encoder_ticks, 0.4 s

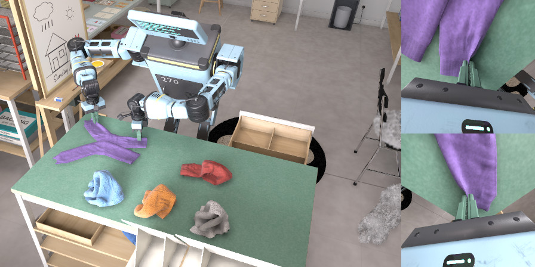R joints 85 84 -74 131 75 -80 -8, 353 -379 819, 2 -2 -100, 83 -55 2, 2. L joints 111 -4 -99 92 80 -82 25, 394 -103 816, 4 1 -100, -95 -30 -4, 2. Torso joints 388. Base. Camera 1681 619 2019, -74 -23 -63, -33 94 4
3018,2999,1204,3537,2897,1141,1956,2,3314,2004,918,3097,2962,1110,2334,2,388,0,0,2048

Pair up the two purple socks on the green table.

3066,2996,1257,3536,2977,1070,1891,2,3340,2011,955,3101,2998,1079,2308,2,388,0,0,2048
